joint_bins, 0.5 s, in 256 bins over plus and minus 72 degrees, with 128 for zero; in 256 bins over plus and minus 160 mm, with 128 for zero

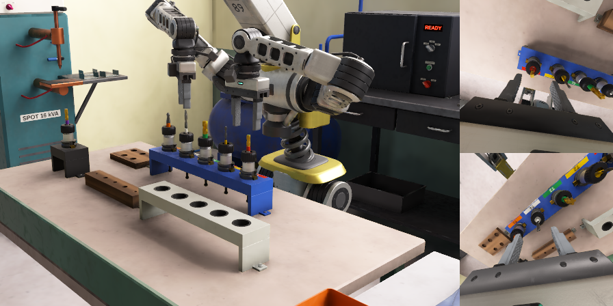R joints 142 32 -111 116 -47 81 96, 319 -94 247, 1 0 -100, 41 91 0, 58. L joints 115 50 -82 125 -61 102 -94, 306 165 229, 0 0 -100, 12 -99 0, 58. Torso joints 347. Base. Camera 1236 1234 561, -61 -74 -28, -77 63 0

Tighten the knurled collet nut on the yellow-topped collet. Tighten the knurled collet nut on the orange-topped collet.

127 146 127 133 122 137 95 135 135 110 123 119 132 122 162 135 128 128 128 128
